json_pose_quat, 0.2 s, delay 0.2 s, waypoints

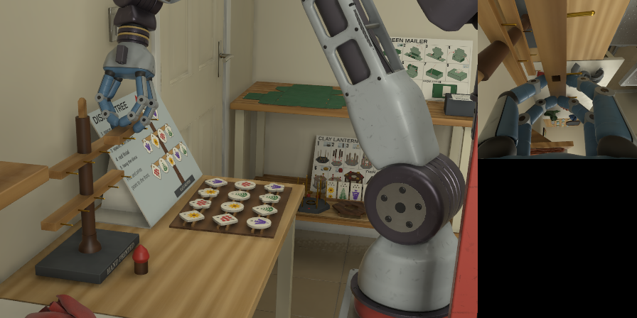R 825 -91 314, -3 40 -91, -100 -4 2, 25, tips 19 -21 147, 18 20 146, -18 6 142, -18 -7 142. Base. Camera 315 976 614, 25 -92 -30, -96 -27 2
{"arm": {"position": [0.825, -0.091, 0.314], "rotation": [0.137, -0.703, 0.680, 0.155], "gripper": 0.025, "thumb": [0.019, -0.021, 0.147], "index": [0.018, 0.020, 0.146], "middle": [-0.018, 0.006, 0.142], "ring": [-0.018, -0.007, 0.142]}, "base": [0.000, 0.000, 0.000]}

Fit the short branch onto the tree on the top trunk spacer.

{"arm": {"position": [0.880, -0.090, 0.384], "rotation": [0.118, -0.706, 0.686, 0.129], "gripper": 0.009, "thumb": [0.019, -0.009, 0.143], "index": [0.018, 0.003, 0.140], "middle": [-0.018, 0.003, 0.141], "ring": [-0.018, -0.004, 0.141]}}
